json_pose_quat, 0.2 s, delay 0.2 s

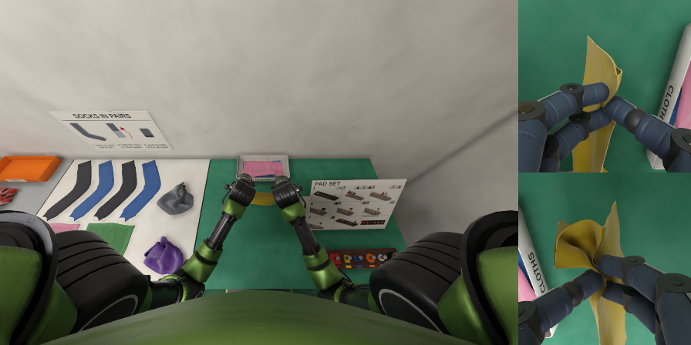R 444 -94 975, 13 0 -99, -99 4 -13, 0, tips 0 -10 142, 12 3 145, -12 3 144. L 455 60 974, 13 0 -99, 99 3 13, 0, tips 0 9 142, 12 -5 144, -12 0 145. Base. Head 0 58. Camera 101 0 1729, 53 0 -85, 0 -100 0
{"right": {"position": [0.444, -0.094, 0.975], "rotation": [0.047, -0.691, 0.720, -0.044], "gripper": 0.000, "thumb": [0.000, -0.010, 0.142], "index": [0.012, 0.003, 0.145], "middle": [-0.012, 0.003, 0.144]}, "left": {"position": [0.455, 0.060, 0.974], "rotation": [0.047, 0.695, 0.716, 0.047], "gripper": 0.000, "thumb": [0.000, 0.009, 0.142], "index": [0.012, -0.005, 0.144], "middle": [-0.012, 0.000, 0.145]}, "base": [0.000, 0.000, 0.000], "head": [0.001, 1.013]}

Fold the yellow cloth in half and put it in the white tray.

{"right": {"position": [0.519, -0.095, 0.975], "rotation": [0.061, -0.690, 0.719, -0.060], "thumb": [0.000, 0.004, 0.136], "index": [0.012, -0.012, 0.138], "middle": [-0.012, -0.009, 0.138]}, "left": {"position": [0.527, 0.062, 0.975], "rotation": [0.059, 0.694, 0.715, 0.063], "thumb": [0.000, -0.006, 0.134], "index": [0.012, 0.003, 0.140], "middle": [-0.012, 0.015, 0.137]}}
